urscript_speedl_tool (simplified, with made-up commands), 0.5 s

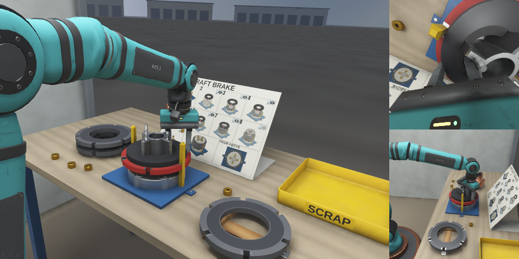R -34 380 843, 0 100 0, -99 0 -15, 46. Camera 482, 1 35 94, 100 -4 0

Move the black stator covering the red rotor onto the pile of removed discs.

speedl(in_tool([0.000, 0.000, -0.017, 0.00, 0.00, 0.00]), a=5)
rq_move(176)
